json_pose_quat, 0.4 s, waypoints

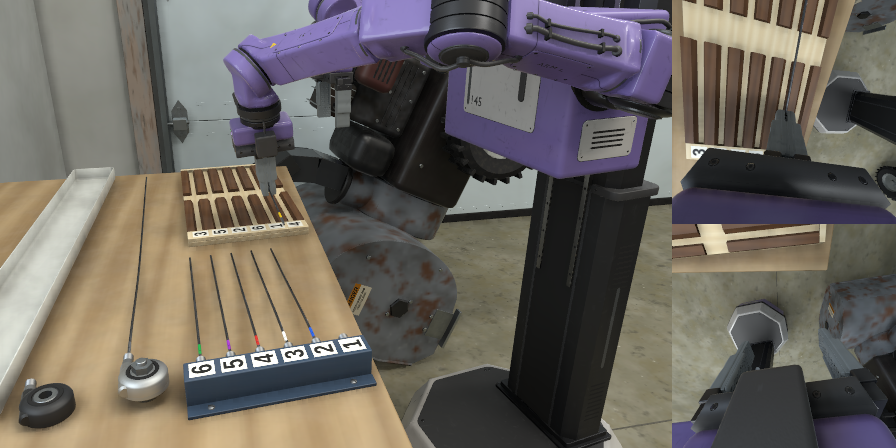R 326 -278 126, 0 0 -100, 0 -100 0, 94. L 518 -92 56, -11 -19 -98, -99 10 9, 2. Camera 752 815 367, -34 -86 -38, -93 37 0
{"right": {"position": [0.326, -0.278, 0.126], "rotation": [0.001, 1.000, 0.000, 0.000], "gripper": 0.094}, "left": {"position": [0.518, -0.092, 0.056], "rotation": [0.104, 0.668, -0.736, 0.036], "gripper": 0.002}}

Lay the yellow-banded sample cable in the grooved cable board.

{"right": {"rotation": [0.000, 1.000, 0.000, 0.000]}, "left": {"position": [0.511, -0.184, 0.042], "rotation": [0.111, 0.669, -0.734, 0.032], "gripper": 0.000}}
